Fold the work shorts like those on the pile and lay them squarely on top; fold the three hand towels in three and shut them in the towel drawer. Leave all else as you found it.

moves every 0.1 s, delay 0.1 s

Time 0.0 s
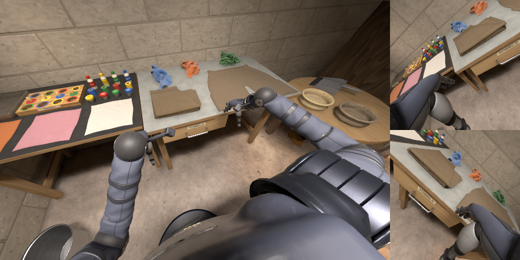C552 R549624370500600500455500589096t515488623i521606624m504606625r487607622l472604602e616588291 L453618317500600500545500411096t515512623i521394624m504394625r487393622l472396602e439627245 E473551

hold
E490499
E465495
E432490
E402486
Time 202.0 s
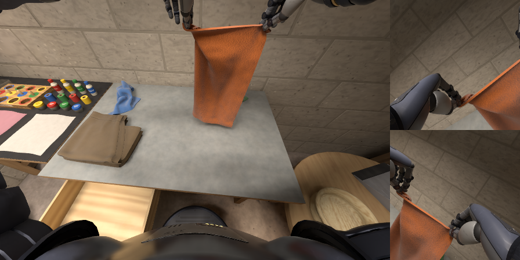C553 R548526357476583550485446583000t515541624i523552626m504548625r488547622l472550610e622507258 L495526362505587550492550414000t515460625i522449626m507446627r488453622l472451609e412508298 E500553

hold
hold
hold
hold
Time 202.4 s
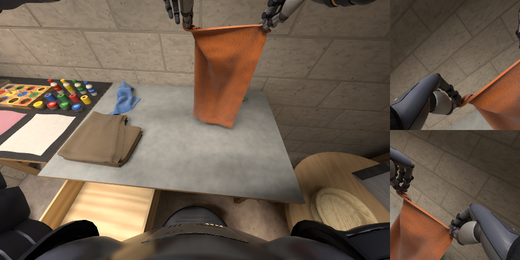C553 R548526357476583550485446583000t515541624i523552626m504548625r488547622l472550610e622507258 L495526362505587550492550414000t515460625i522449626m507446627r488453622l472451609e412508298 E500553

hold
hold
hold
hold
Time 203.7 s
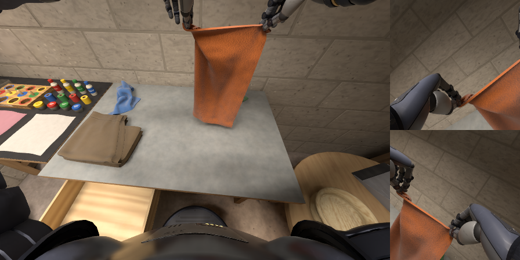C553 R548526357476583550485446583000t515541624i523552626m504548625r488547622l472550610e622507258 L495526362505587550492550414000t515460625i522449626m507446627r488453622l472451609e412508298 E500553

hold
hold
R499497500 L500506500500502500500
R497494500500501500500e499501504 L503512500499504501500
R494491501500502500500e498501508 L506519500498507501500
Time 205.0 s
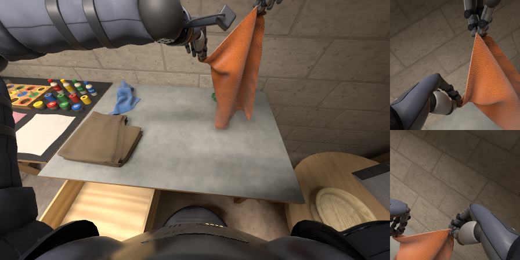C553 R540517358482584550490447584000t515541624i523552626m504547625r488547622l472550610e616503266 L507548360525589539482543412000t515460625i522449626m507446627r488453622l472451609e411521305 E500553

R494494500500501499500 L508515499496500494500
R497496500500501500500 L504508499
hold
L500502500
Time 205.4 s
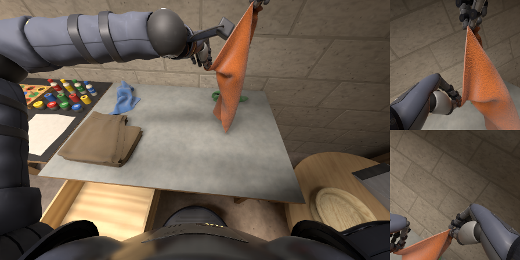C553 R537515358484585550490448585000t515541624i523552626m504547625r488547622l472550610e613501267 L511554360534588534486540410000t515460625i522449626m507446627r488453622l472451609e411526307 E500553

R501499499500500500500
hold
L500500500500500500500
R500498499
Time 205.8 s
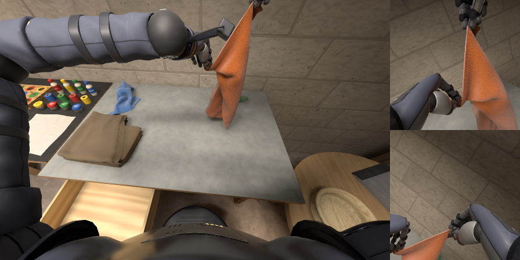C553 R537515358484585550490448585000t515541624i523552626m504547625r488547622l472550610e613501267 L511554360534588534486540410000t515460625i522449626m507446627r488453622l472451609e411527308 E500553

hold
hold
hold
Lt504468484i497519491m498511494r500499500l500499500
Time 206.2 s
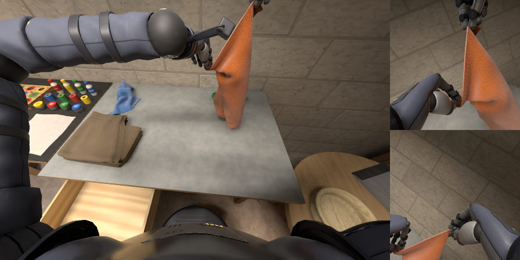C553 R537515358484585550490448585000t515541624i523552626m504547625r488547622l472550610e613501267 L511554360534588534486540410000t515460625i522449626m507446627r488453622l472451609e411527308 E500553

L498502500t502486493i499504497m498500497r499489501l498492501
L498502500500500501500t501511500i499485500m498487499r499480501l499481501
Lt500522501i499479500m499482500r499476501l501475500
Lt500525501i499483499m500485499r501486499l502482499
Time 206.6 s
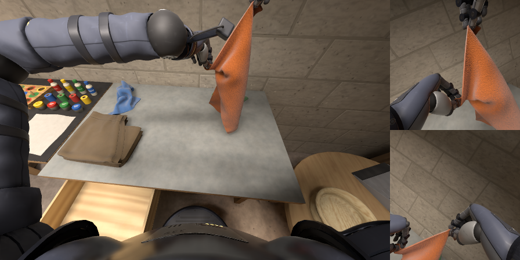C553 R537515358484585550490448585000t515541624i523552626m504547625r488547622l472550610e613501267 L511554360534588534486540409008t516463624i521440626m504439626r487438623l470437610e411527308 E500553

Lt500514500i499489499m500490499r501492499l501491499
Lt500504499
Lt500499500i500499500m500498500l500499500
hold
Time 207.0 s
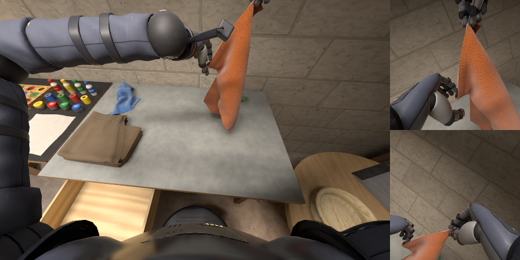C553 R537515358484585550490448585000t515541624i523552626m504547625r488547622l472550610e613501267 L511554360533588534486540409041t515482624i520426625m504426625r487426622l472424609e411527308 E500553

hold
hold
hold
hold
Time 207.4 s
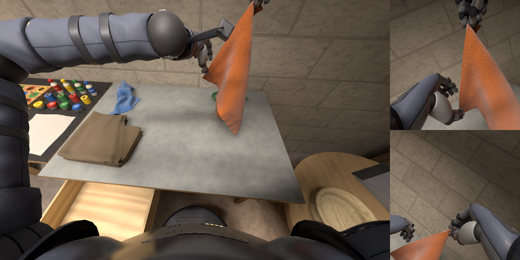C553 R537515358484585550490448585000t515541624i523552626m504547625r488547622l472550610e613501267 L511554360533588534486540410040t515481625i521426625m504425625r487426622l472423609e411527308 E500553

hold
hold
L500500499
L501500499500501500500
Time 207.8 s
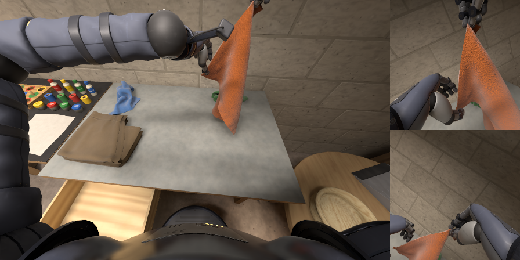C553 R537515358484585550490448585000t515541624i523552626m504547625r488547622l472550610e613501267 L511554360533588534486540410040t515481625i521426625m504425625r487426622l472423609e411527308 E500553

hold
hold
hold
hold
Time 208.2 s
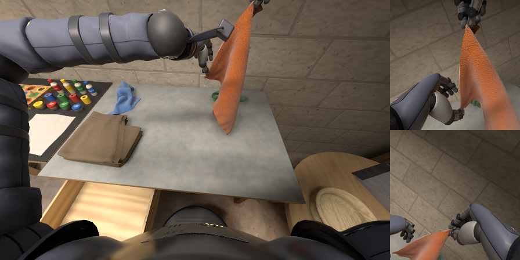C553 R537515358484585550490448585000t515541624i523552626m504547625r488547622l472550610e613501267 L511554360534588534485540410040t515481625i521426625m504425625r487426622l472423609e411527308 E500553

hold
hold
hold
L495497497499500498500
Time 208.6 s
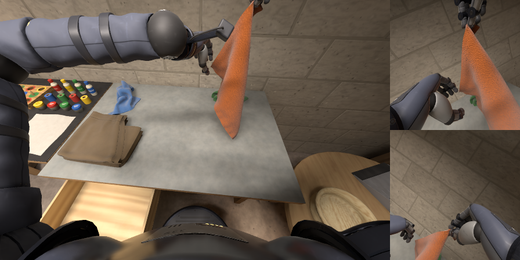C553 R537515358484585550490448585000t515541624i523552626m504547625r488547622l472550610e613501267 L511554360534588534485540410040t515481625i521426625m504425625r487426622l472423609e411527308 E500553

L491494494496500495500
L486493491494500492500
L482493489492500489500
L479494489491499487500
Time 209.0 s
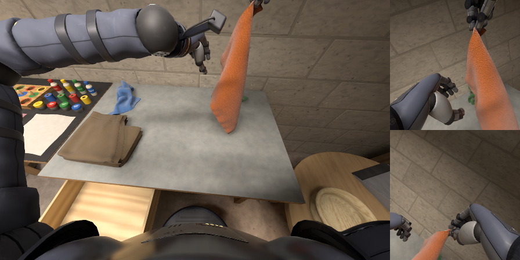C553 R537515358484585550490448585000t515541624i523552626m504547625r488547622l472550610e613501267 L508553357539587529488537408040t515481625i521426625m504425625r487426622l472423609e406528306 E500553

L479496489490499487500
L480499491490500487500
L480500493491499486500e474513483
L480503495491498485500e475513482
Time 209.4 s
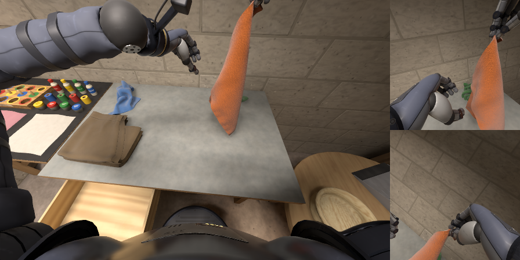C553 R537515358484585550490448585000t515541624i523552626m504547625r488547622l472550610e613501267 L500551352555581518494525403040t515481625i521426625m504425625r487426622l472423609e395533300 E500553

L480507495491498486500e476516482
L481511496492497486500
L482514496492497486500
L483516497493497486500
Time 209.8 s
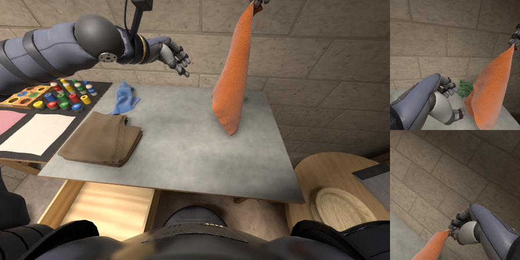C553 R537515358484585550490448585000t515541624i523552626m504547625r488547622l472550610e613501267 L491553350573568510503512401040t515481625i521426625m504425625r487426622l472423609e382542290 E500553

L485517498493498487500
L488515500495498490500
L492511500496499493500
L496506500
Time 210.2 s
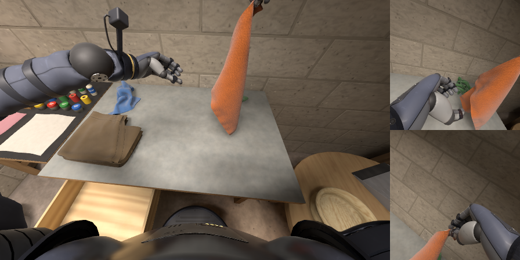C553 R537515358484585550490448585000t515541624i523552626m504547625r488547622l472550610e613501267 L486560349583555507508502400040t515481625i521426625m504425625r487426622l472423609e377549284 E500553

L499502500499500499500
hold
hold
hold
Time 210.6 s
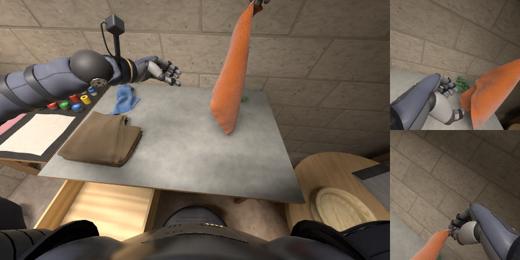C553 R537515358484585550490448585000t515541624i523552626m504547625r488547622l472550610e613501267 L485560349584553507508500400040t515481625i521426625m504425625r487426622l472423609e376550284 E500553

hold
hold
hold
hold
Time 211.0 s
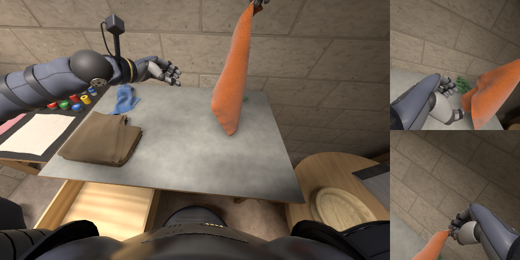C553 R537515358484585550490448585000t515541624i523552626m504547625r488547622l472550610e613501267 L485560349584553507508500400040t515481625i521426625m504425625r487426622l472423609e377549284 E500553

hold
hold
hold
hold
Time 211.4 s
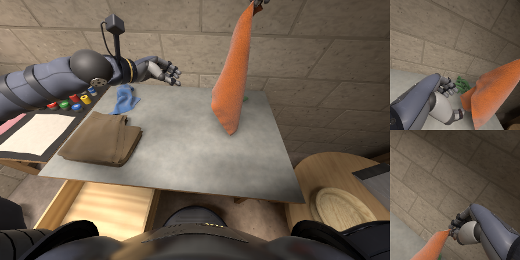C553 R537515358484585550490448585000t515541624i523552626m504547625r488547622l472550610e613501267 L485560349584553507508500400040t515481625i521426625m504425625r487426622l472423609e377549284 E500553

hold
hold
hold
hold
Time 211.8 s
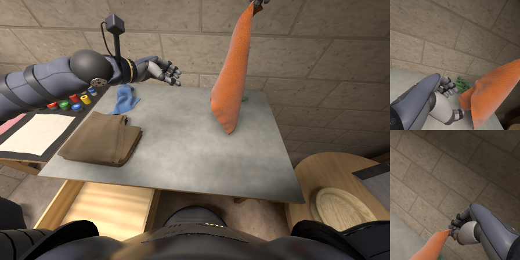C553 R537515358484585550490448585000t515541624i523552626m504547625r488547622l472550610e613501267 L485560349584553507508500400040t515481625i521426625m504425625r487426622l472423609e377549284 E500553

hold
hold
hold
hold
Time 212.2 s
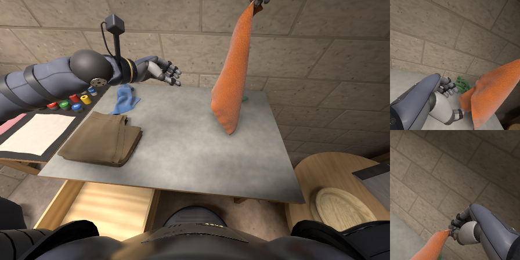C553 R537515358484585550490448585000t515541624i523552626m504547625r488547622l472550610e613501267 L485560349584553507508500400040t515481625i521426625m504425625r487426622l472423609e377549284 E500553

hold
hold
hold
hold
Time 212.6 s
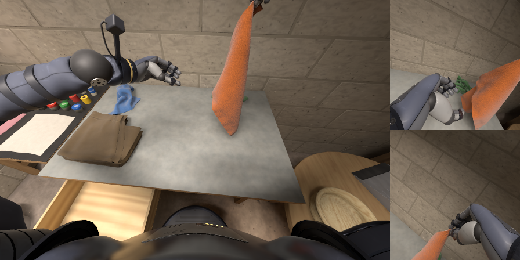C553 R537515358484585550490448585000t515541624i523552626m504547625r488547622l472550610e613501267 L485560349584553507508500400040t515481625i521426625m504425625r487426622l472423609e377549284 E500553

hold
hold
hold
hold
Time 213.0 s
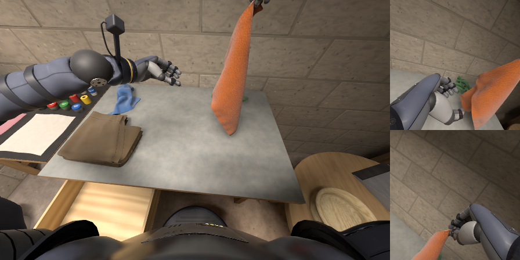C553 R537515358484585550490448585000t515541624i523552626m504547625r488547622l472550610e613501267 L485560349584553507508500400040t515481625i521426625m504425625r487426622l472423609e377549284 E500553

hold
hold
hold
hold
